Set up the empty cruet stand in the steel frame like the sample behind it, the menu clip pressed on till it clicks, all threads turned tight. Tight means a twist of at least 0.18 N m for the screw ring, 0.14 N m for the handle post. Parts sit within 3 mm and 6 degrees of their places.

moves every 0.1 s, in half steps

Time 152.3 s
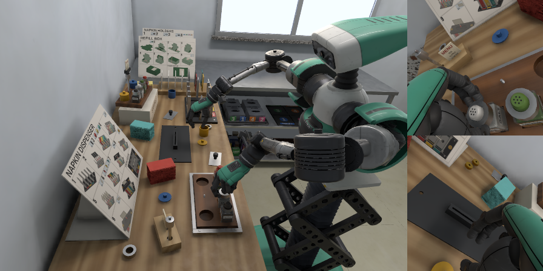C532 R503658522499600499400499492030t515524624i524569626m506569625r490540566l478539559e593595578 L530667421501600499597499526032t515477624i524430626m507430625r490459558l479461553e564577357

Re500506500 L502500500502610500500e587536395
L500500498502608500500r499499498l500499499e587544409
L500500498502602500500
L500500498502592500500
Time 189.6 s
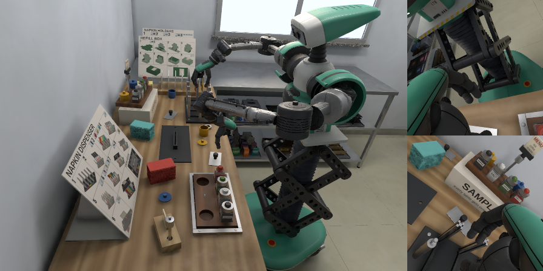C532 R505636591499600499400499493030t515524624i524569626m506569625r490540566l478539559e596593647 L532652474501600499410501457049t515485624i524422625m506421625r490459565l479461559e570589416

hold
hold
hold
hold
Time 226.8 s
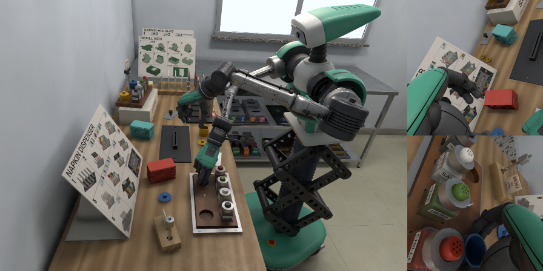C532 R511674449476597506474500403041t515517624i524573625m506573625r489542556l478542551e549613550 L499611443500600500582500442049t515485624i523421626m506422625r490460566l479461560e594577400

R500500500
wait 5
Rt501509499i500496500m500495499
R500500500500502500500t500502500i500499500m500499500
Rt500499500i500501500m500501500
Rt500499500i500501500m500502500
Rt500498500i500502500m500502500
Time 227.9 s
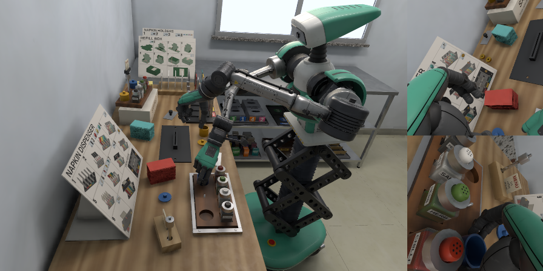C532 R511674449476597507473500404045t515515624i524574625m506575625r489542556l478542551e549613550 L499611443500600500582500442049t515485624i523421626m506422625r490460566l479461560e594577400

Rt500498500i500503500m500503500
Rt500497500i500503500
R500496500t500499500i500504500m500503500r500498502l500499501
R500480500r500498506l501498505
R500458502t500501500m500502500l500499503
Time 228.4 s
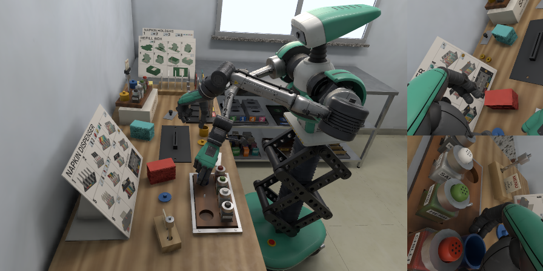C532 R511673449476597507473500404051t515513624i524579625m506579625r490540558l478541553e549613550 L499611443500600500582500442049t515485624i523421626m506422625r490460566l479461560e594577400

R500422502500502500500l501499505
R500390502500506498500r500500502l501499504
R499370506497510494500r500500502e484440512
R496366519497512494500r500500502l500499502e482424519
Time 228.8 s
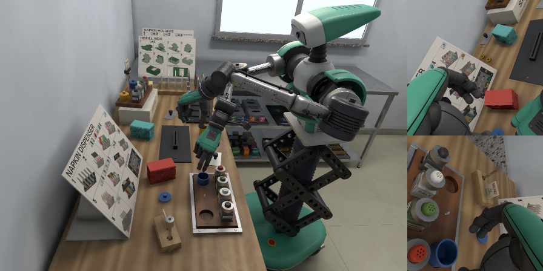C532 R511653449478597507469499405051t515513624i524580625m506580625r490540563l479539558e546604553 L499611443500600500582500442049t515485624i523421626m506422625r490460566l479461560e594577400

R488376548499516492500r500500502e480420543
R480394577499516492500r500500502l500500501e479436569
R472422607497518490500e481464595
R468444623497518490500e487484609
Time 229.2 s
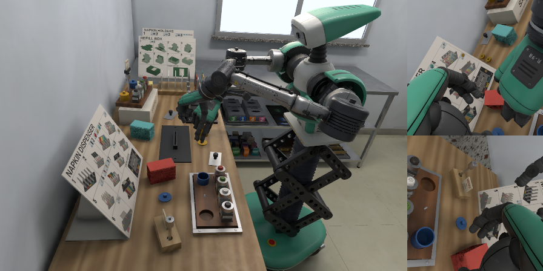C532 R508631463483598506459499409051t515513624i524580625m506580625r490540565l478539559e542592566 L499612443500600500582500442049t515485624i523421626m506422625r490460566l479461560e594578400

R468464634497520490500e495502614
R466478636497520490500
R464484638497520490500
R466492638497520490500
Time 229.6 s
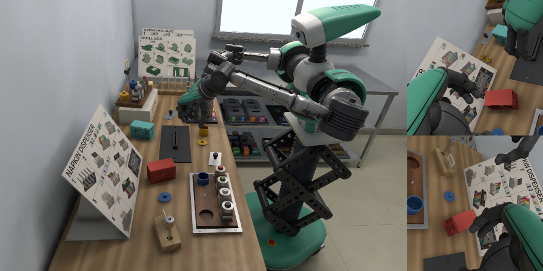C532 R502625491490599505447499415051t515513624i524580625m506580625r490540565l478539559e543593590 L499611443500600500582500442049t515485624i523421626m506422625r490460566l479461560e594577400

R466494638497520490500r500500501
R467496640497518490500e538506602
R465498640495516493500e543502595
R466498638495516495500
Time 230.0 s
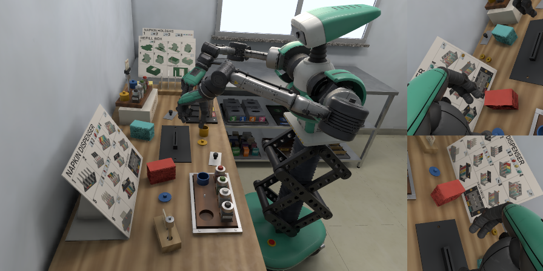C532 R496623515495600502437499422051t515513624i524580625m506580625r490540566l478539559e550594611 L499611443500600500582500442049t515485624i523421626m506422625r490460566l479461560e594577400

R469502629497514494500
R473506615497510494500
R481516579499506496500
R490524542500504498500 L500500502t500502500i500498500m500497500
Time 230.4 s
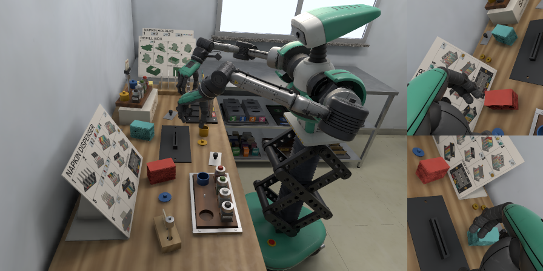C532 R490625542499600499430499428051t515513624i524580625m506580625r490540566l478539559e559596624 L499611444500600500582500442049t515485624i523421626m506422625r490460566l479461560e594577400

R496518513 L502500514t500507500i500493500m500492500
L504502532
L509520565500498500500
L513542595500496500500
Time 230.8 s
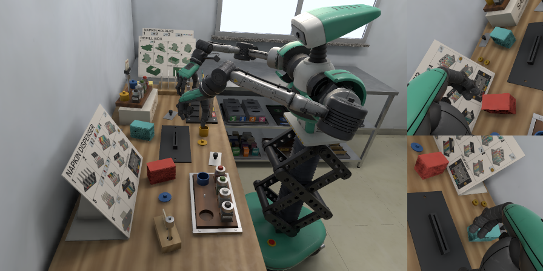C532 R489627543499600499430499429051t515513624i524580625m506580625r490540566l478539559e560597625 L499613450500600500582500443062t515492624i523415626m506414625r490460566l479461560e593577401

L516558615500494500500e474490516
L516562621500494500500
L516562621500494500500
L516566621500494500500
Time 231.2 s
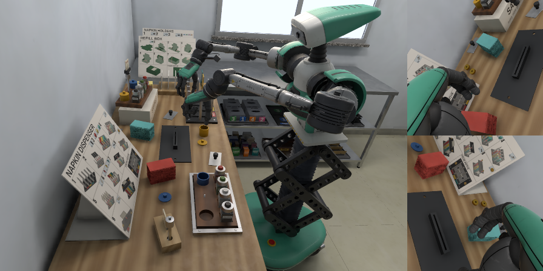C532 R489627544499600499430499429051t515513624i524580625m506580625r490540566l478539559e560597624 L503625474500600500584499446063t515492624i523415626m506414625r490460566l479461560e586575405

L516564621500492500500e440488547
L516564621500492500500e433490558
L516564621500492502500e431492568
L516566621500492502500e428502576
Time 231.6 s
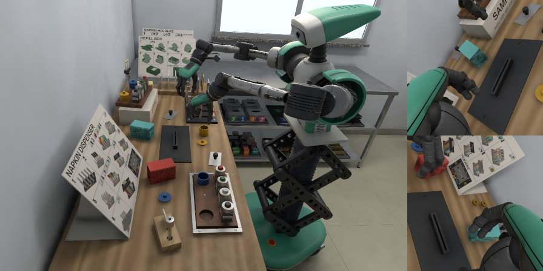C532 R489627544499600499430499429051t515513624i524580625m506580625r490540566l478539559e560597624 L506639499500600499587499451063t515492624i523415626m506414625r490460566l479461560e572573417

L516568619500492500500e429514586
Re500496500 L514566619502492500500e432524594
L514568619502494500500e439532599
L514564619500494502500e448532606
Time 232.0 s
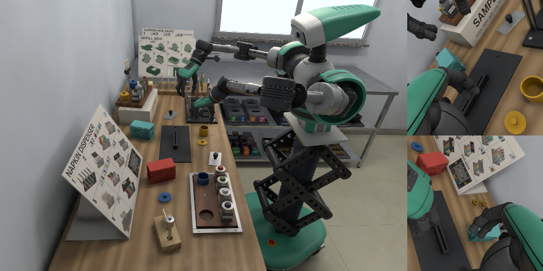C532 R489627544499600499430499429051t515513624i524580625m506580625r490540566l478539559e560597625 L509653524501600500589499455063t515492624i523415626m506414625r490460566l479461560e558577437

L517568609500494502500
L513560595
L506552562
L502540530500498500500
